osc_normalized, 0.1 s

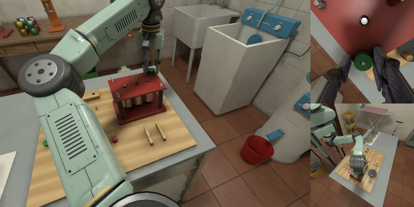R 766 -89 168, 0 0 -100, 38 93 0, 36. Base. Head -10 45. Camera 236 -14 493, 70 -12 -70, -17 -99 0

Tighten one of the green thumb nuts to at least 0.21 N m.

[0.000, 0.000, 0.000, 0.001, 0.001, 0.321, 0.29, 0.000, 0.000, 0.000, 0.000, 0.000]
